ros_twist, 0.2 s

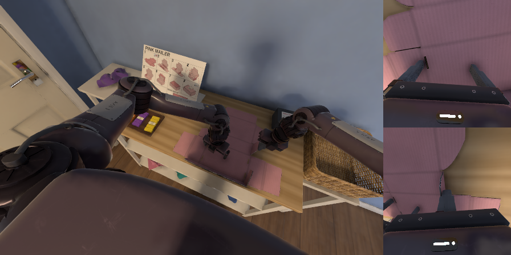R 550 -137 58, 0 22 -97, 1 -97 -22, 0. L 467 58 16, 13 -3 -99, -24 -97 0, 109. Base. Camera 116 30 701, 52 24 -82, 42 -91 0

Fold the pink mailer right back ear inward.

right_twist: {linear: {x: -0.004, y: 0.112, z: -0.008}, angular: {x: 0.14, y: -0.03, z: 0.00}}
right_gripper: {position: 0.001}
left_twist: {linear: {x: 0.000, y: 0.000, z: 0.000}, angular: {x: 0.00, y: 0.00, z: 0.00}}
left_gripper: {position: 0.110}
cmd_vel: {linear: {x: 0.000, y: 0.000}, angular: {z: 0.00}}
